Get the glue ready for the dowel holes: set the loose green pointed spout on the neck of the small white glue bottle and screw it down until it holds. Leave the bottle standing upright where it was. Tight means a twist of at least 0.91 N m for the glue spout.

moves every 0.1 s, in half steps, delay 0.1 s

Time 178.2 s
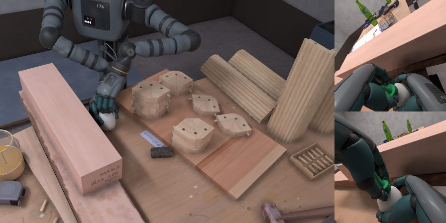C542 R470721472548551428418498443046t525515624i525574625m507579625r490544556l478542551e410669525 L469706474500600500557500582023t516473624i521434625m504434626r488440622l472438609e543659524

Lt501475491i499514495m500510496
Lt501472490i499516495m500511496
Lt501470489i499517495
Lm501511496
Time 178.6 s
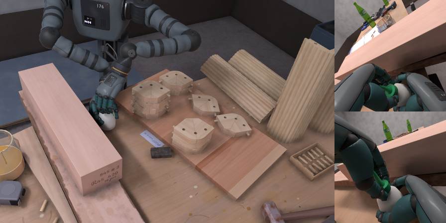C542 R470721472548551428418498443046t525515624i525574625m507579625r490544556l478542551e410669525 L468706474500600500559500581023t516473624i521435625m503435625r488440622l472438609e543659524

Li500517494
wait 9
Lt500470488i498516494
hold
hold
hold
hold
hold
hold
hold
L500500500500510500500t500470489m501512495
R502518511 L502500499500540500500
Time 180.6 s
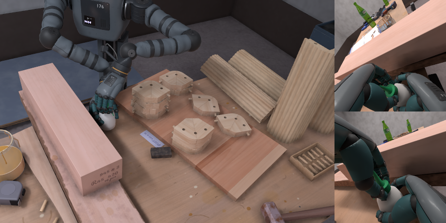C542 R470721472548551428418498443046t526515624i525575625m507579625r490544556l478542551e410669525 L468706474500600500560500580023t516473624i521435625m503435626r488440622l472438609e543659524

L503500498500566500500
R500520512 L504500495498574501500t497471488
R500522512t493531492m498485496 L501498495498578501500t492471489i500518494
L499498494498564501500
